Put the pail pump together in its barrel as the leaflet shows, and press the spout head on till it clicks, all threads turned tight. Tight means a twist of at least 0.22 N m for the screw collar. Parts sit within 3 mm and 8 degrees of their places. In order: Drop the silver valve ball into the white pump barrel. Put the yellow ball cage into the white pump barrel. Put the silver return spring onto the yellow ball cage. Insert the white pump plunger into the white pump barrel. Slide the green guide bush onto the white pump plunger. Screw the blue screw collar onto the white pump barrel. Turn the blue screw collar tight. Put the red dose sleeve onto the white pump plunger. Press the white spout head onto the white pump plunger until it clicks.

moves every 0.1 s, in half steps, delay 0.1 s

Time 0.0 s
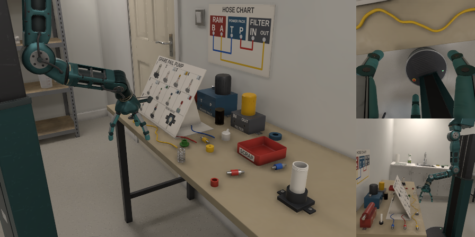C521 R451621534506600504486505401148t500416653i573542653m427542653e393537484

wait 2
R504498501499496497500
R509496504496490492500
R516494504494482487500
R521492506492474482500
R528488511490468475500
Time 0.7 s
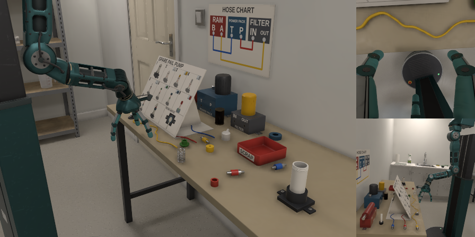C521 R454620535514599502498502400148t500416653i573542653m427542653e394537484

R532482516490460470500
R536476522487454467500
R540470530486448463500
R543464540484442458500
R544456549483436453500
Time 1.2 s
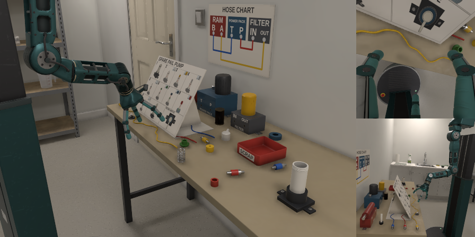C521 R465613542544590503538484409148t500416653i573542653m427542653e398538484

R541448560483430449500
R535442573482424446500
R524434584481420444500
R512428592479418441500
R497424599480416439500
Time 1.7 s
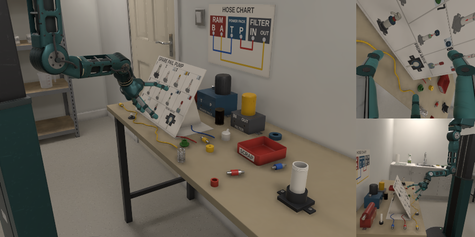C521 R473596562572562532569443455148t500416653i573542653m427542653e402538486

R481422606479412437500
R464422608478410434500
R447424606478410434500
R432430601478412434500
R419436591477412431500
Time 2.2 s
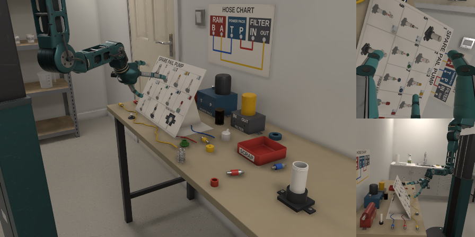C521 R462576591555533577533407516148t500416653i573542653m427542653e407539490

R408442579475414431500
R404448567474416433500
R402456555474420433500
R403464542474424433500
R407470531473428434500
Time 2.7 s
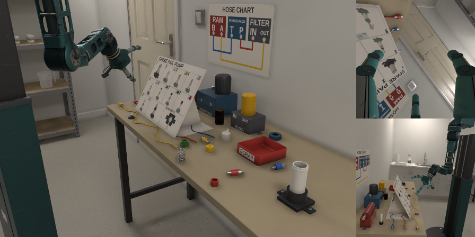C521 R436563608509534594454418534148t500416653i573542653m427542653e408539496

R413476521475434437500
R423478512476438440500
R433480502476444440500
R442482495477448442500
R450484492477454447500
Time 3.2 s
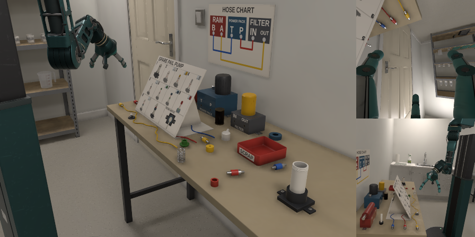C521 R416558610485557581407464509148t500416653i573542653m427542653e408538501

R459484489478460451500
R467482490481464454500
R473484488482468457500
R478484485484474462500
R484484485487478467500
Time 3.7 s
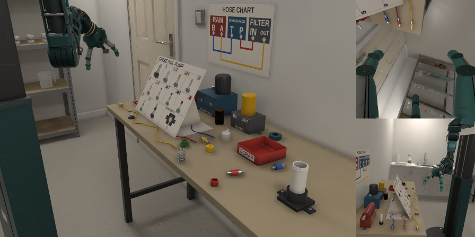C521 R407554606490575565402503481148t500416653i573542653m427542653e406538505

R487484489489482472500
R491486490489484477500
R493490491492488482500
R496494494494492487500
R497496497496496492500
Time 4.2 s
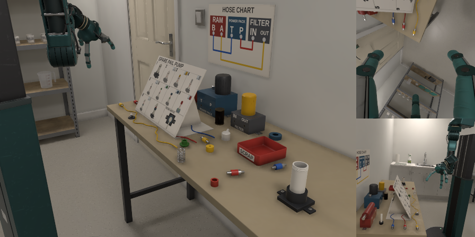C521 R405551603498581558407520468148t500416653i573542653m427542653e404537507

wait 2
R500498500500500500500
R500502500
R500510500e500510500
R500522500e500524500
R500532500e500536500
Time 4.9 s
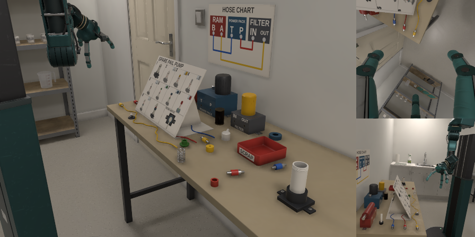C521 R405552603499582557408521467148t500416653i573542653m427542653e404539507

R500542500e501542498
R500550500e501544496
R500552500e502544494
R500548500e501542496
R501544498e501542498
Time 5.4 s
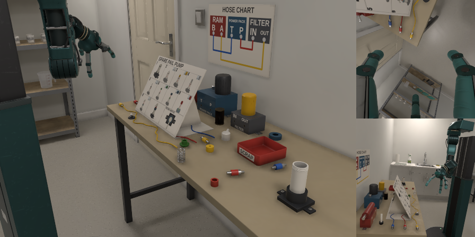C521 R405564603499582557408521467148t500416653i573542653m427542653e404550507

R501542498e500542500
R500542500e500542500
R500540500e500542500
R500542500e500542500
R500542500e500542500
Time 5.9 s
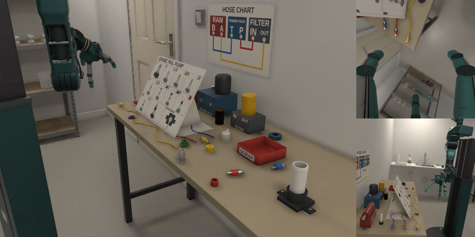C521 R405575603499582557408521467148t500416653i573542653m427542653e404561506

R500540500e500542500
R500540500e500542500
R500542500e500542500
R500540500e500542500
R500540500e500542500
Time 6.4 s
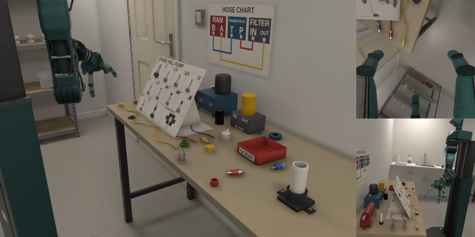C521 R405586603499582557408521467148t500416653i573542653m427542653e404572506

R500542500e500542500
R500544500e500542500
R500542500e500542500
R500538500e500542500
R500538500e500542500
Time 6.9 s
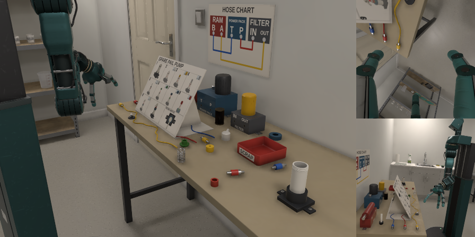C521 R405597603499582557408521467148t500416653i573542653m427542653e404583506

R500536500e499542502
R500528500e498540506
R500516500e499526504
hold
hold
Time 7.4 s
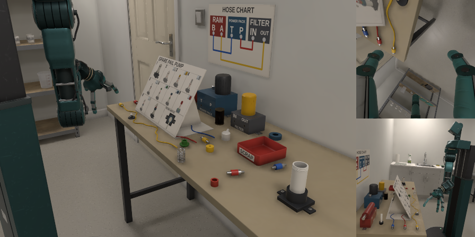C521 R405604603499582557408521467148t500416653i573542653m427542653e404591507

R509500499501498496500t500502500i499499500m501499500
R520502497501494492500t500507500i494496500m506496500
R536506494501490485500t500512500i490494500m510494500
R548512490501486481500t500511500i490494500m510494500
R555516489500484478500t500509500i491495500m509495500
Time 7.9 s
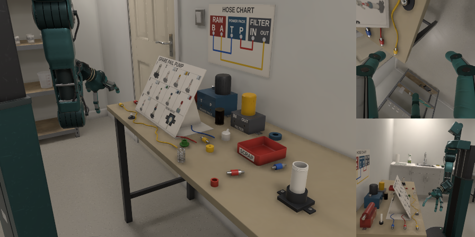C521 R410605602502582558412528463133t500425653i565537653m435537653e406592503

R559518490498482476500t500506500i491495500m509495500
R559518492498482476500t500504500i491495500m509495500
R557520491498484478500t500505500i491495500m509495500
R557522490496484477500t500507500i491495500m509495500
R557522490496484477500t500508500i490494500m510494500
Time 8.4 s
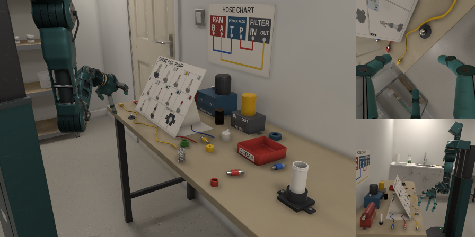C521 R426609600509582557426544449107t500435653i552530653m448530653e408592495

R557524491496484477500t500508500i490494500m510494500
R554524493496484477500t500508500i490494500m510494500
R548520492494484481500t500508500i490494500m510494500
R540516491496488483500t500508500i491495500m509495500
R530512494498492489500t500509500i495497500m505497500
